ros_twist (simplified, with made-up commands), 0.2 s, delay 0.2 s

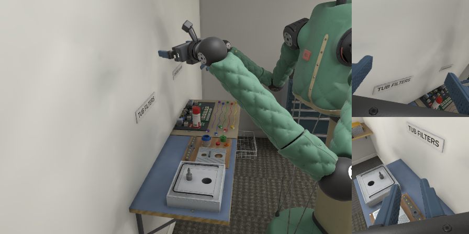R 532 -435 470, 73 55 -40, 64 -76 11, 30. L 781 114 698, 38 -92 -7, -91 -39 13, 110. Camera 936 1116 884, -12 -90 -41, -98 17 -7

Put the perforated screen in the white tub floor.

right_twist: {linear: {x: 0.016, y: 0.102, z: -0.218}, angular: {x: -0.19, y: 0.24, z: 0.25}}
right_gripper: {position: 0.030}
left_twist: {linear: {x: 0.000, y: 0.000, z: 0.000}, angular: {x: 0.00, y: 0.00, z: 0.00}}
left_gripper: {position: 0.110}
